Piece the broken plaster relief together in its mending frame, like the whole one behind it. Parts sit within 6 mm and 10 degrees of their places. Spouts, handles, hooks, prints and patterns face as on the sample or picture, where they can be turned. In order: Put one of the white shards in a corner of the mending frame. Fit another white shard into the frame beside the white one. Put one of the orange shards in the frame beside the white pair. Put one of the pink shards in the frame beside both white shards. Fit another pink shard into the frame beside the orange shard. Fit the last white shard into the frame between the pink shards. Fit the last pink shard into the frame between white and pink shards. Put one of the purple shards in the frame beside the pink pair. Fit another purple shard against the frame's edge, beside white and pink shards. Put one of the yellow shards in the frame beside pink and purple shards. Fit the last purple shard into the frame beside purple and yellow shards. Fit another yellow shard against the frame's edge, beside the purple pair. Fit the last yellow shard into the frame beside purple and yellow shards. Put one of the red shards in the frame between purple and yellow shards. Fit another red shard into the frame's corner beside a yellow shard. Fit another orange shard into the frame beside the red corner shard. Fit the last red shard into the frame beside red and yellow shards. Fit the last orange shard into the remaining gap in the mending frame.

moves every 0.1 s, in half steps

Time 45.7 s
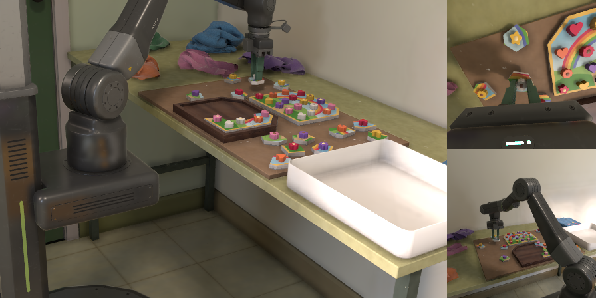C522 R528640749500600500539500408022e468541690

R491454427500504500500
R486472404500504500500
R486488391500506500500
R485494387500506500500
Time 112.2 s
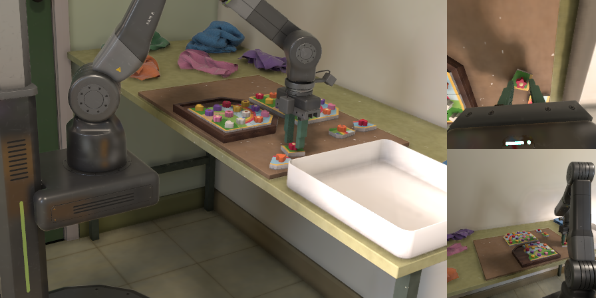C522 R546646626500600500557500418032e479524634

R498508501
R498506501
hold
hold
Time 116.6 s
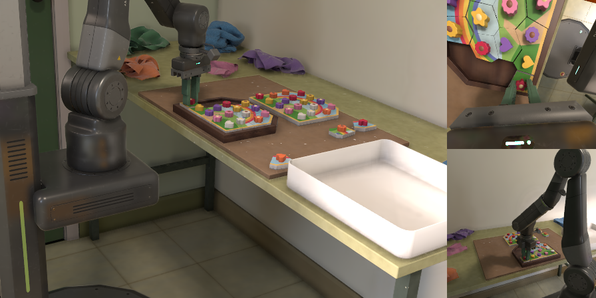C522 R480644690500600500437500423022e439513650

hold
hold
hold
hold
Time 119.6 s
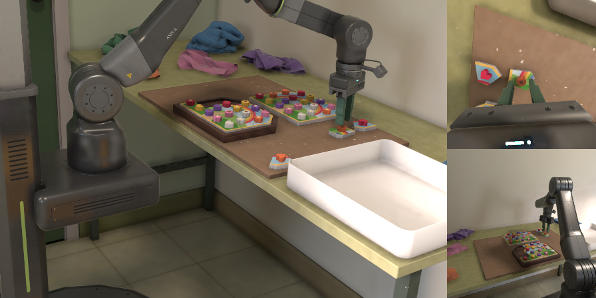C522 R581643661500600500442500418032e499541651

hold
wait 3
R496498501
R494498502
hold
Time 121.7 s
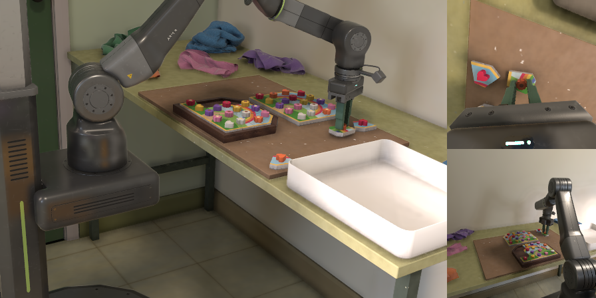C522 R581645661500600500444500417022e500543652

R475434508500480500500
R454438515500470500500
R426456526500460500500
R406474535500454500500
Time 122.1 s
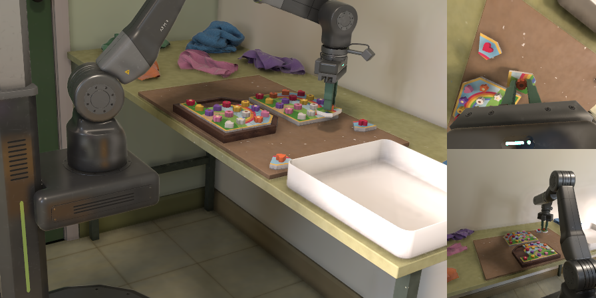C522 R569634665500600500466500406022e490534651

R393488541500452500500
R389496540500452500500
R389500540501452502500
R391498539501452502500
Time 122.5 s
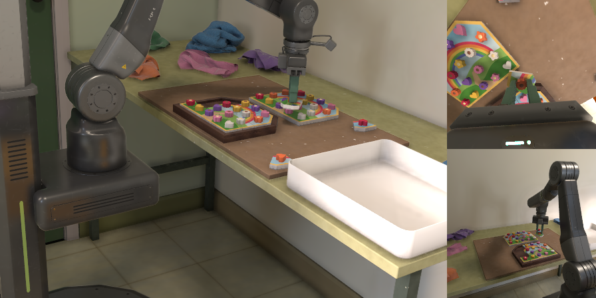C522 R545633674500600500501500400022e473524652

R391498539500452500500
R389498540500450500500
R389500540501450502500
R391500539501452502500
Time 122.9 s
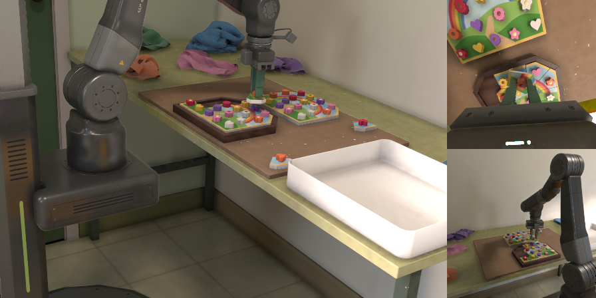C522 R522633683500600500538500407022e458517651

R391498539500452500500
R391498539500452500500
R394502536501454502500
R404506533501458502500
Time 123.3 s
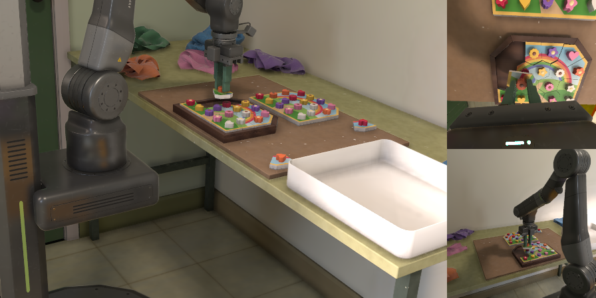C522 R499634691501600500567499426022e445514649

R428514525501466502500
R455520517501478502500
R480516509501490502500
hold
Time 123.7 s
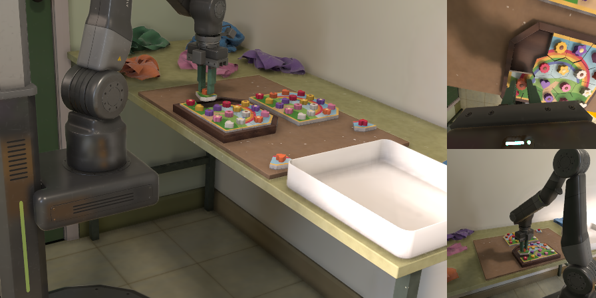C522 R490637694500600500577500437022e442513650

hold
R499498498
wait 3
R501500497
hold
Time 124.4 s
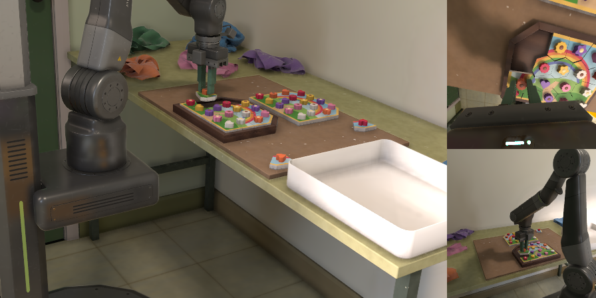C522 R490637694500600500577500436022e442513650

hold
hold
R499510498
R499522498
R499524498
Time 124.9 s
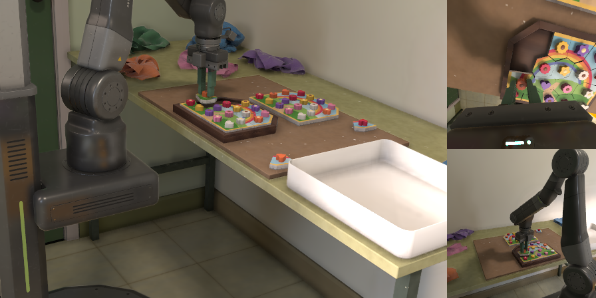C522 R490639694500600500577500436022e443514651

R499520498
R497516499
R497512499501500497500
R499508498
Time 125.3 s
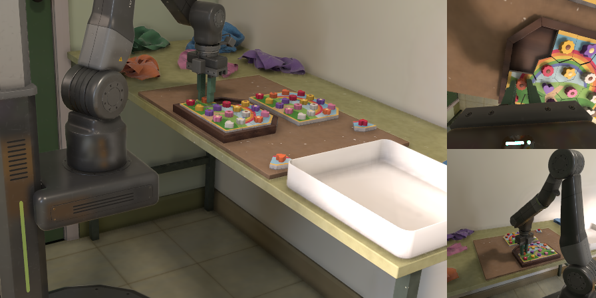C522 R490643694500600500577500436022e444515654

R499504498500500500510
R499502498
hold
hold
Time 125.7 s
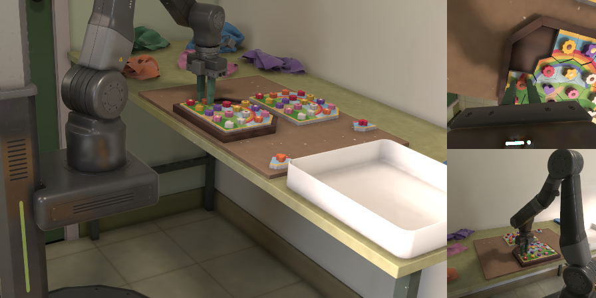C522 R490644694500600500577500436027e445515654

hold
hold
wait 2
R504478499
R513460496500504500500
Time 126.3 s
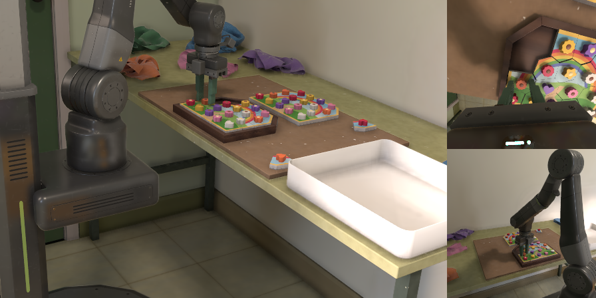C522 R491642694500600500577500436032e444515653

R543460490500512500500
R577474486500522500500
R603488481500528500500
R617496479500532500500
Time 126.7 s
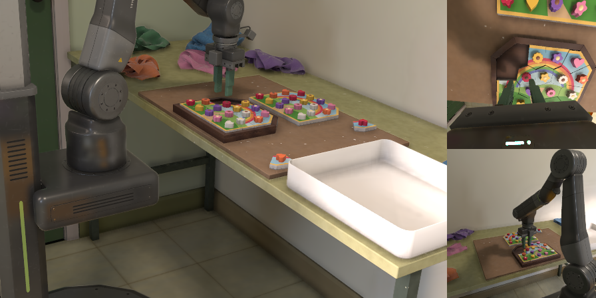C522 R505636691500600500567500426032e449515652

R622498475500532500500
R624500475500532500500
R623500477499534498500
R623500477499534498500
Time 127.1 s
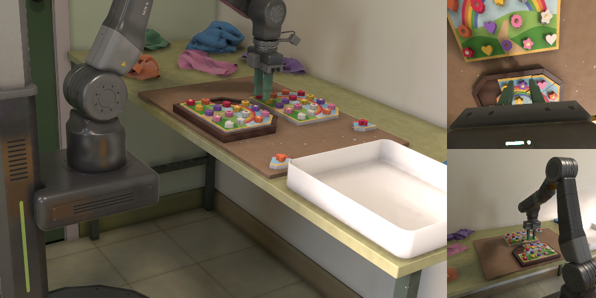C522 R532636686500600500547501412032e465521656

R623498477499534498500
R623498477499534498500
R621498478500532500500
R620498476500532500500
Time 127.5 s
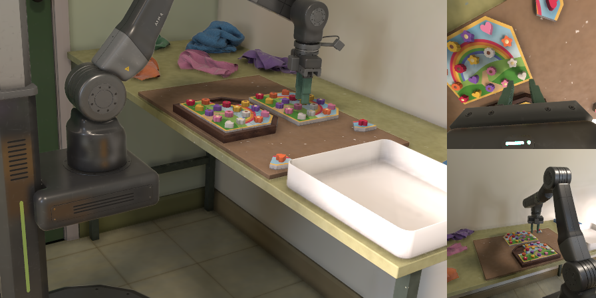C522 R559636682499600500524500403032e483531658

R620500476499532498500
R621500478499532498500
R617506479499532498500
R607514480501530497500
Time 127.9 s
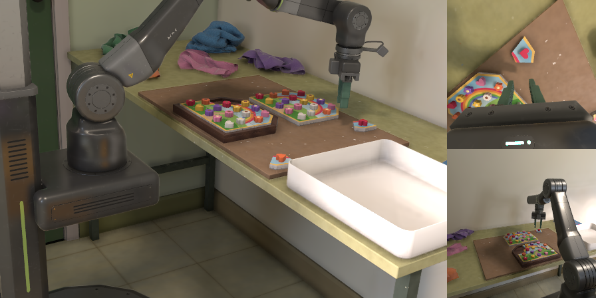C522 R585637677499600500499500400032e501546658

R575524486501524497500
R544532492499516498500
R518522496499508498500
hold
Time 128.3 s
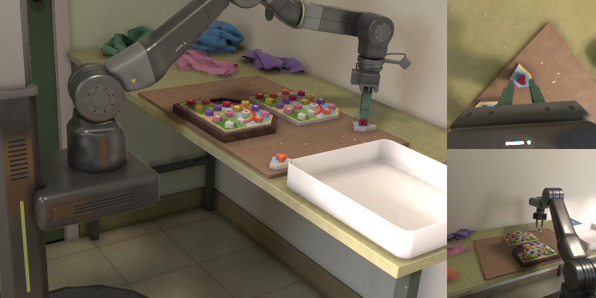C522 R597643675500600500486500401032e510557659

hold
hold
hold
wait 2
R497498503
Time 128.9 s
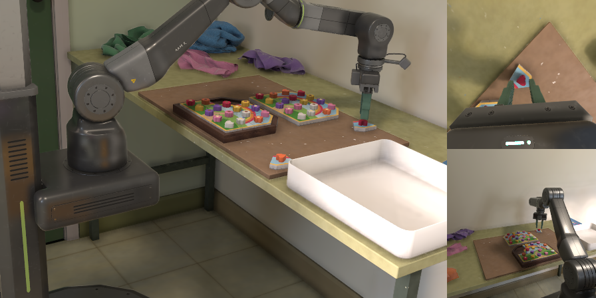C522 R597643675500600500486500401032e510557659

hold
hold
hold
R497508499
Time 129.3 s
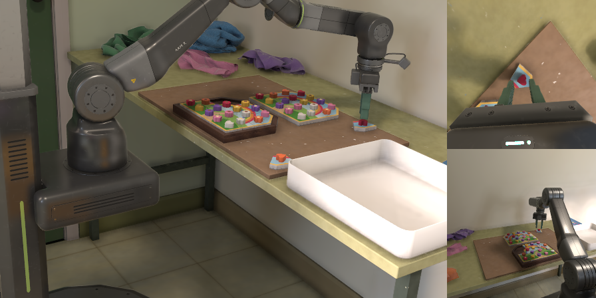C522 R597643675500600500486500401032e509557659

R497520499
R500522500
R498516501501500502480
R497510499
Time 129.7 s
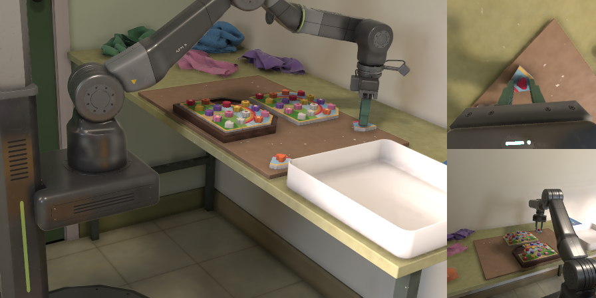C522 R597647675500600500486500401032e511558659

R497504499
R498500501
hold
hold
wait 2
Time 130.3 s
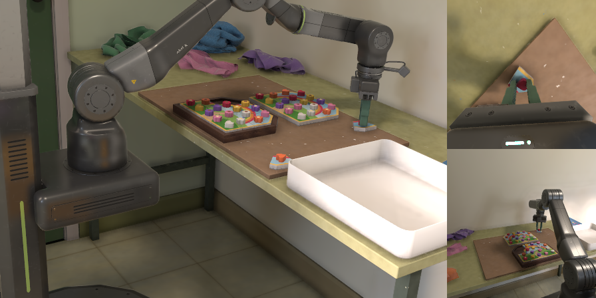C522 R597648675499600500486500401021e511559659

R496472501499494498500
R490444503499486498500
R471432507500466500500
R448440515500446500500
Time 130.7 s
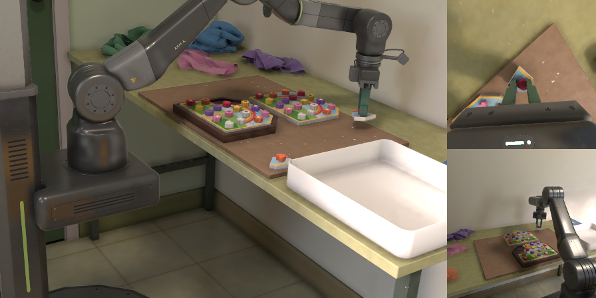C522 R595639676500600500499500400021e507554659

R418458525500432500500
R393476534500422500500
R382490538498418501500
R382496538498416501500
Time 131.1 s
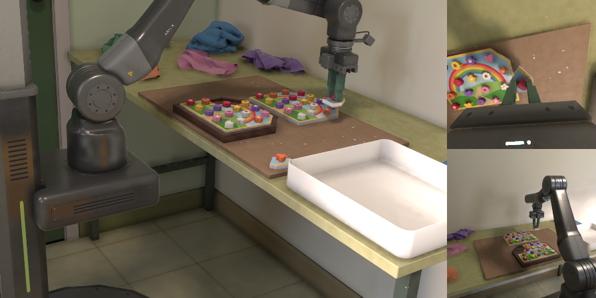C522 R574633682500600500553500415021e491538659

R381500536500416500500
R381500536501416502500
R381498536501416502500
R382498538498414501500
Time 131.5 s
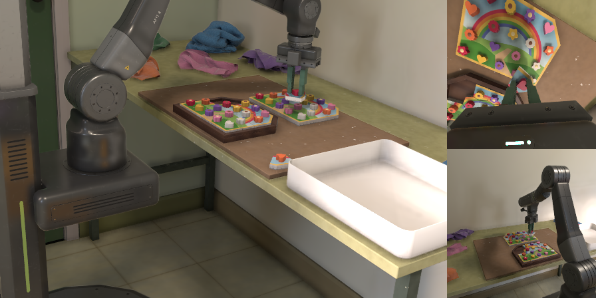C522 R549633690500600500593500463021e475527660

R382498538500414500500
R381498536501416502500
R385500535501420502500
R393506533500424500500
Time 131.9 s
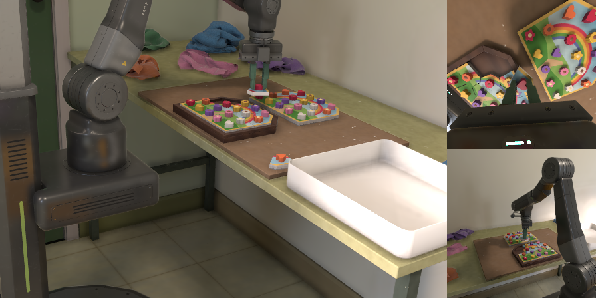C522 R523633698500600500597500524021e459520659

R419516524500440500500
R448522515501460502500
R477516507501480502500
hold
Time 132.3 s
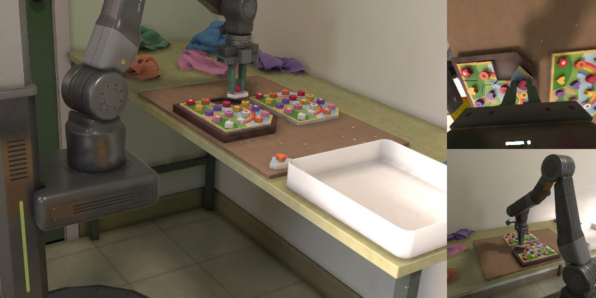C522 R511637702500600500584500555021e454519660

R499498498
hold
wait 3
R501500496
hold
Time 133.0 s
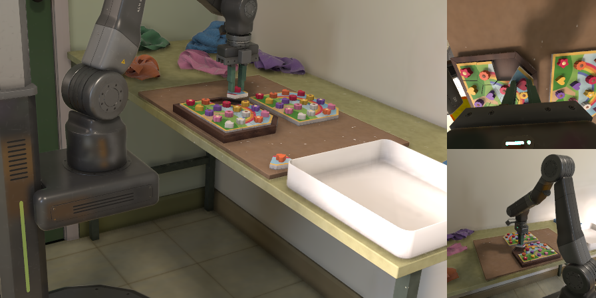C522 R511637702500600500584500554021e454519660

hold
hold
R498510501
R498520501
